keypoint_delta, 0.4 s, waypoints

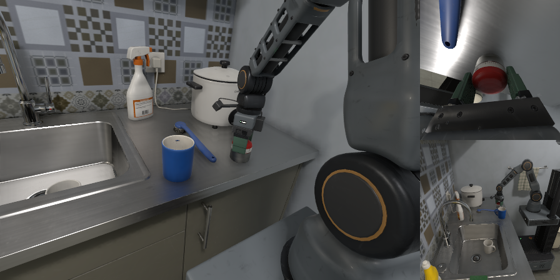R 127 283 545, 0 100 0, 39 0 92, 61. Camera 1155, 5 46 89, 99 -10 0

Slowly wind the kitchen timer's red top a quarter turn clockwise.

R500509501495499512504499486
